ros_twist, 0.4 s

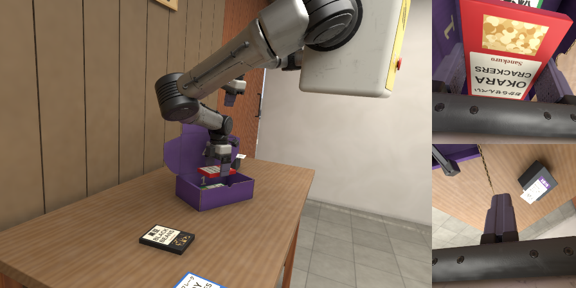R 472 -166 357, 20 -7 -98, 93 -30 21, 0. L 418 -34 112, 0 0 -100, -95 31 0, 83. Base. Camera -136 803 424, 55 -81 -21, -82 -57 8

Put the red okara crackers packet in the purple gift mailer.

right_twist: {linear: {x: 0.000, y: 0.000, z: 0.000}, angular: {x: 0.00, y: 0.00, z: 0.00}}
right_gripper: {position: 0.000}
left_twist: {linear: {x: -0.001, y: 0.000, z: -0.029}, angular: {x: 0.00, y: 0.00, z: 0.00}}
left_gripper: {position: 0.081}
cmd_vel: {linear: {x: 0.000, y: 0.000}, angular: {z: 0.000}}
